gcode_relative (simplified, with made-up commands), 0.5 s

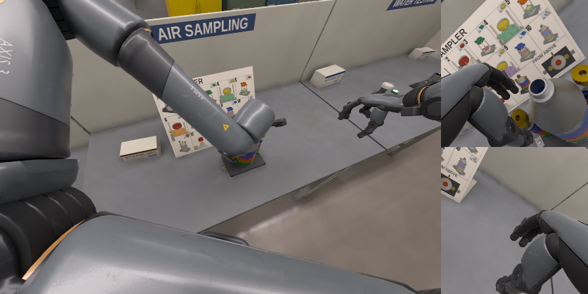R 542 -343 237, 1 0 -100, 93 37 1, 65, tips 17 6 123, 27 88 125, 6 88 125, -13 41 67. L 456 35 171, 0 0 -100, -84 -54 -1, 65, tips 17 -6 123, 27 -88 125, 6 -88 125, -13 -40 66. Base. Camera 122 14 586, 57 12 -81, 20 -98 0

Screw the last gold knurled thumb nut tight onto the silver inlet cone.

T1 G91 G1 X0.0 Y0.0 Z0.0 A0.0 B0.0 C0.0 S65.5
T2 G91 G1 X-1.4 Y-0.8 Z0.5 A0.0 B0.0 C5.5 S40.5
T2 M100 (thumb) -1.3 -12.7 0.0
T2 M100 (index) -1.6 12.9 0.0
T2 M100 (middle) 0.0 12.4 -0.4
